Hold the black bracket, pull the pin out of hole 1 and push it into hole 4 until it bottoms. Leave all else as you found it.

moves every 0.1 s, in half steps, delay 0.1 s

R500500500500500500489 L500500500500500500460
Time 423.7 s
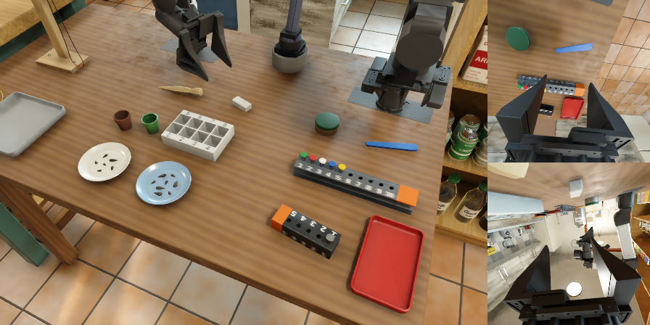C548 R479624433570523432570499572075 L568613387501600500588500453075

R503488492501500503500 L496500492501492503460
R506470480502500504500 L488500478501480506460
R513448456502500508500 L475500457503462509480
R519436431504500512500 L463502437506446513500
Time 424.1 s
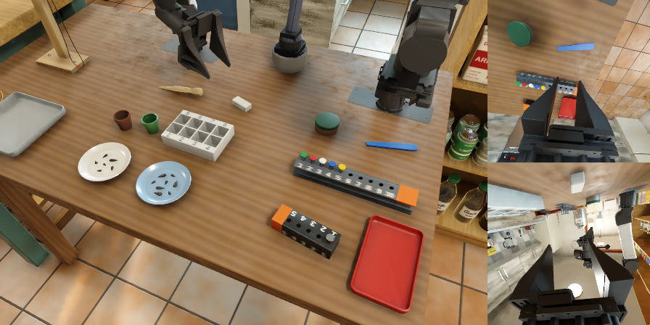C548 R480621431570525433570499572064 L566614384498600501592502460032

R526440414506500516500 L458504426506438516500
R531454403508500517500 L455504422508434517500
R532476397508500517500 L457504424511432517500
R534494391507498519500 L455506422513432516500
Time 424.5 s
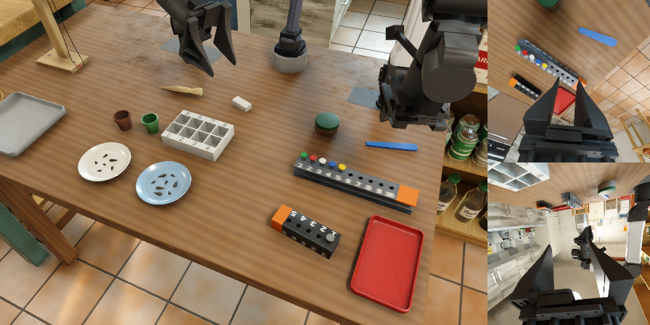C548 R485610414567533433570504572064 L558614371487599503599513500032

R535508386507498519500 L457508424513432516500
R536518387508498520500 L457510424516434515500
R537528390507498522500 L458512426518434517500
R536536392507496522500 L456516425518434517500
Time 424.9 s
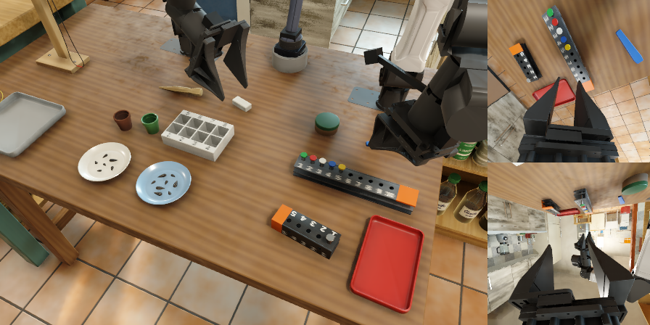C548 R491611392563544435568510573064 L550616357476597505588520544032

R536542392507494522500 L455518427521436516500
R536546394507494522500 L455518427523436515500
R536550399508494524500 L455520427523438515500
R536554402508494524500 L455522427525438517500
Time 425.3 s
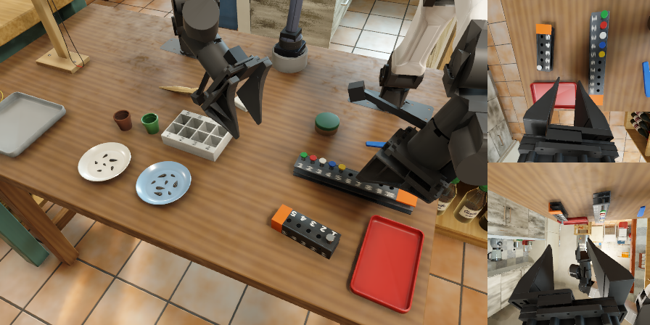C548 R498617371558554439564517575064 L542619344464593505559519578032

R534552409506494523500 L458524434523442515500
R532550418506494521500 L462526441524448514500
R527544434505494518500 L472522452521458512500
R523540448506496513500 L477520463518466509500
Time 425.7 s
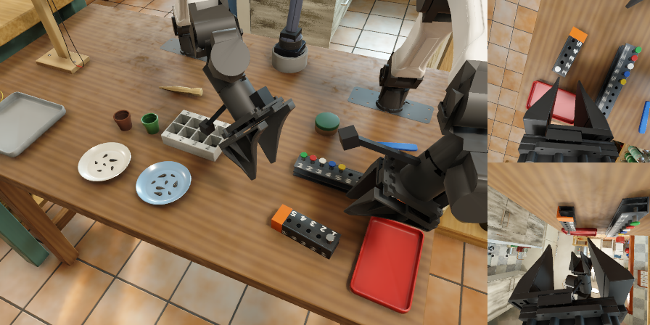C548 R504625354552563442558524578064 L534623333453588505526509596032

R517532461505496511500 L480516472512474508500
R513526470503496509500 L483514479508482506500
R510520481503498507500 L486514488508488506500
R508516488504498505500 L492514494508492503500
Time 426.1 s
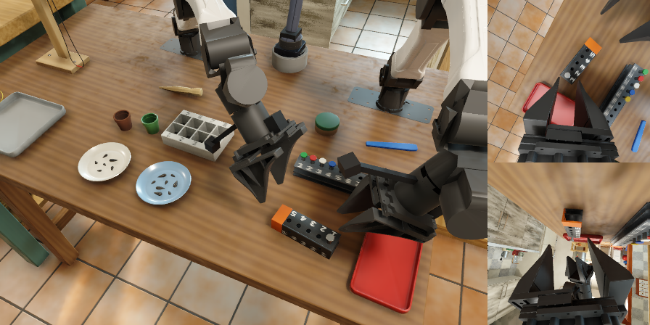C548 R507629346549567444555526579064 L531625328449586503510503599032

R504512493 L495510497
hold
hold
R502506504501500503500
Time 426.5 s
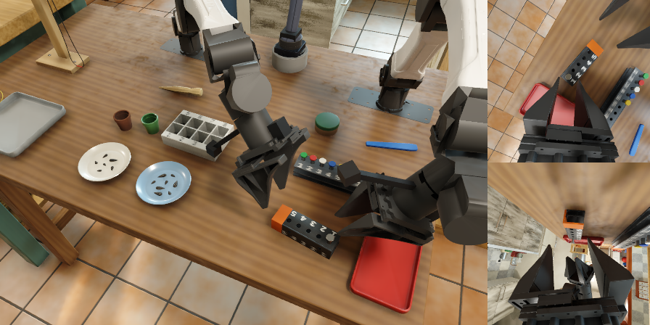C548 R507630345549568445554526580064 L530627327448586503508501600032

hold
hold
R502502501
R506508502498502499500
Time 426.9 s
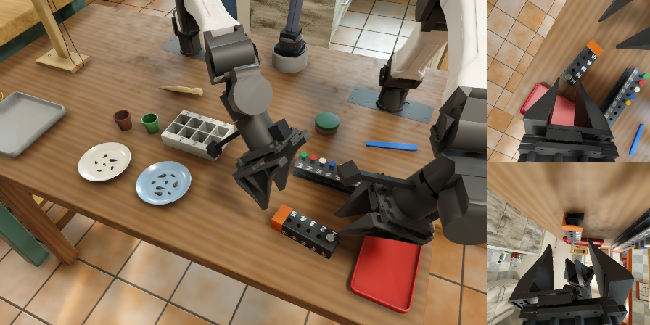C548 R507631345548568445554526580064 L530627327448586503508501600032

R509520501498504496500
R513546502502506494500
R516562498503506495500
R516548491501504496500
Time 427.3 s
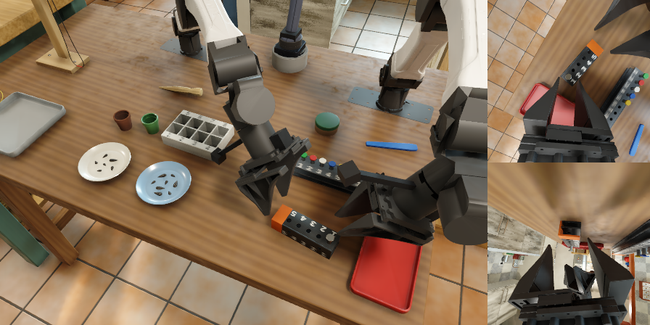C548 R509638345548568445557523579064 L530627327448586503508501600032

R514530486495502497500
R509520487
R504518493
hold
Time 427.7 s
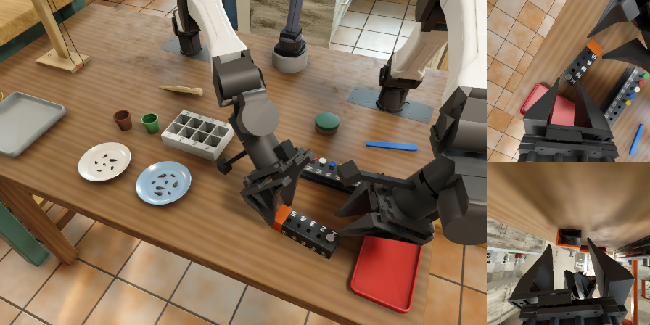C548 R511642343549565442559524577064 L530627327448586503508501600032

R506516502503500499460
R504510501502500501460
R503506499502500501460
R502506501502500501490
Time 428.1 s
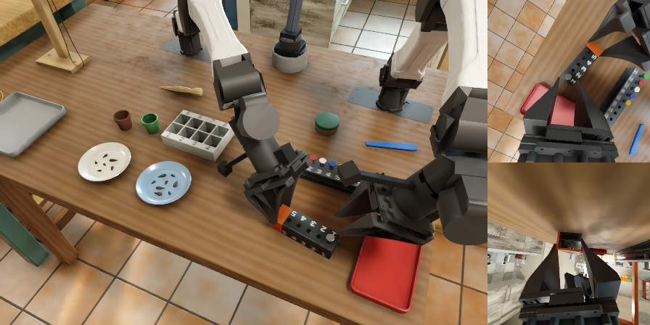C548 R511643343549566443559524577043 L530627327448586503508501600032

R503506502500500500490
R503508502501500498490
hold
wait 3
L492516502502500501500
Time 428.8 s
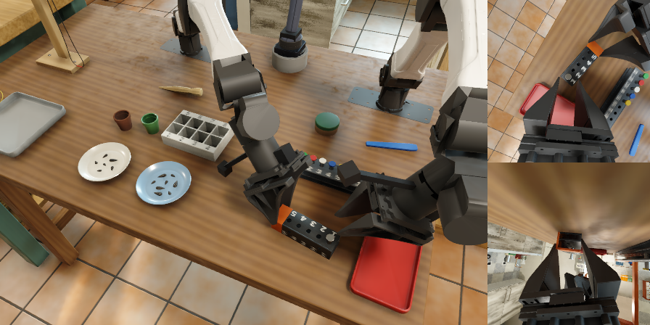C548 R511643343549566443559524577043 L530627327448586503508501600032

L488532504502500504500
L486550507502502504500
L486558507502504504500
L487552506502502504500
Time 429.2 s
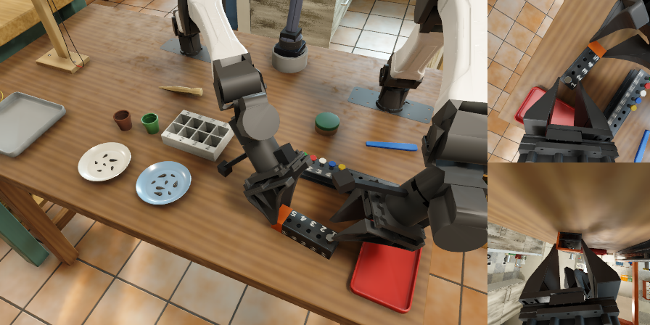C548 R511643343549566443559524577043 L529632328447585504508501600032

L489540502
L493526503
L494516501
hold
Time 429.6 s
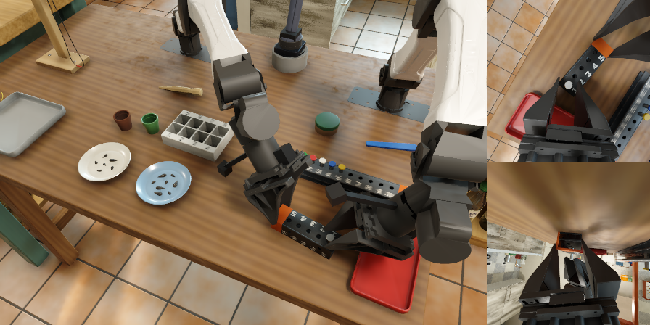C548 R511643343549566443559524577043 L527639328446584504509501600032

hold
L498506503502500501468
hold
hold
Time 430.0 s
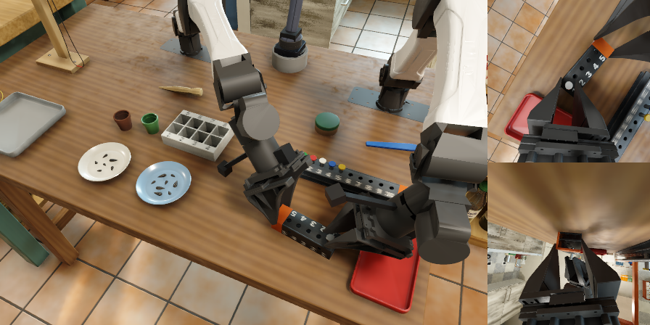C548 R511643343549566443559524577043 L527639327446584504509501600014

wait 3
L496494499
L495482497
L496466495
L494454494
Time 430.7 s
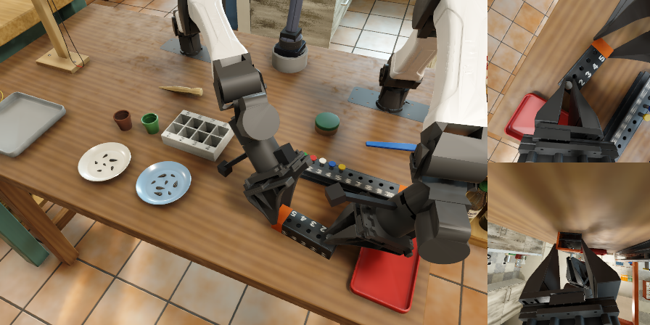C548 R511643343549566443559524577043 L527638328446584504509500600012

R503508502 L493448496498500503500
L495448497
L488458504496500502500
L483470511
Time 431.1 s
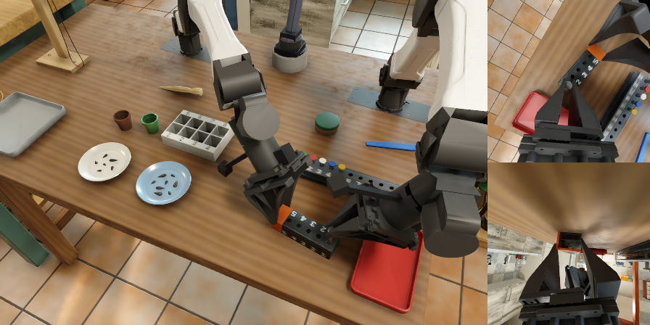C548 R511643343549566443559524577043 L527631327446584505509499600013

L472482517
L463492526
L458500530500500500500
L461506530
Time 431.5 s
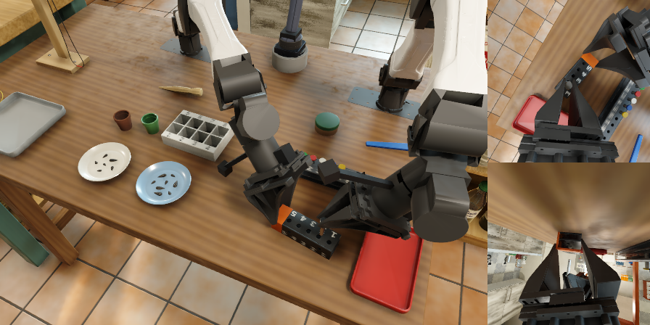C548 R511643343549566443559524577043 L522628330446584504508500600013

L469506525
L476506518
L483502511
L489500505
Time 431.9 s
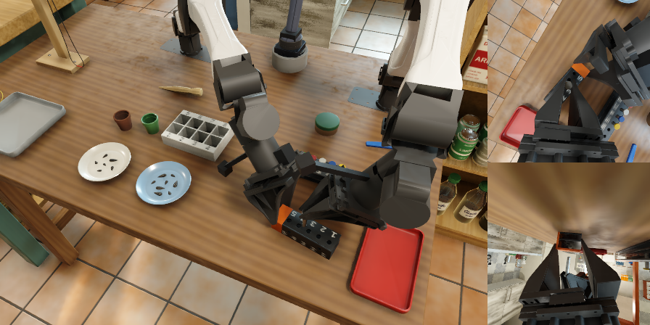C548 R511643343549566442559524577043 L516630335446584505508499600013

L495498504
hold
hold
hold
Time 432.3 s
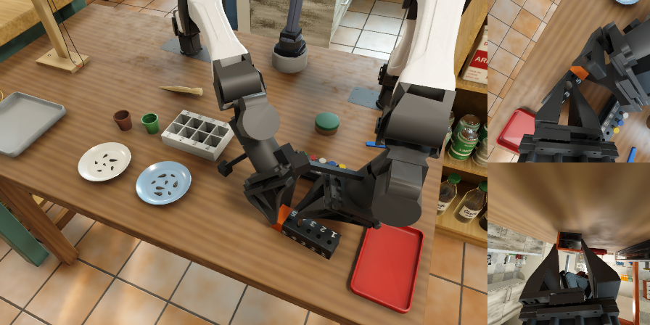C548 R511643343549566443559524577043 L515631336446584505508499600013

L496498502498502499500
L495502504499504497500
L495506504
L497510501
L497516501
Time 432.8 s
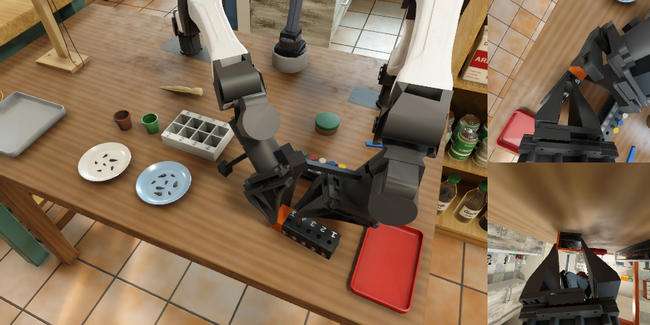C548 R511643343549566443559524577043 L515631336447584506510499600013

L498520503
L499524504
L501524503
L501522503
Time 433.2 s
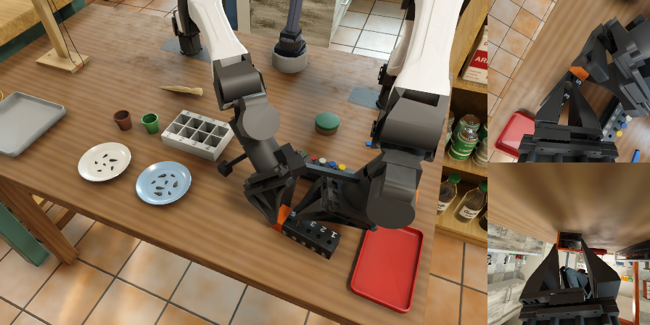C548 R511643343549566443559524577043 L515634336447584505510500600013

hold
hold
hold
L501512498503498499500
L502518497
